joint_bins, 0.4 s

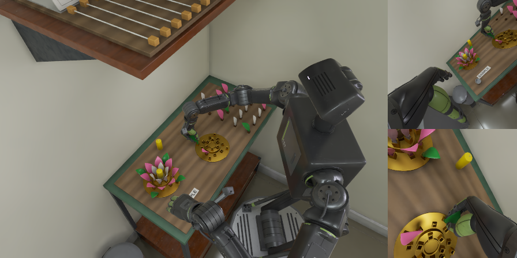R joints 35 42 -35 93 45 -100 43, 446 -296 63, -52 8 -85, 81 -28 -52, 2, tips 14 37 124, 24 53 125, 6 54 125, -10 43 56, -22 42 51. L joints 67 57 -46 113 84 -80 5, 461 202 311, 0 0 -100, -70 72 0, 96, tips 15 12 123, 21 -106 124, 4 -106 125, -13 -107 122, -28 -104 102. Torso joints 476. Base. Camera 409 547 1192, 3 -63 -78, -100 0 -4

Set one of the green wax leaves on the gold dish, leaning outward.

126 126 127 123 125 134 126 0 128 128 128 128 128 128 128 129 128 128 128 128 128 128 128 128 128 128 128 128 128 128 255 128 128 128 128 128 128 128 128 128 128 128 128 128 128 128 128 128 128 128
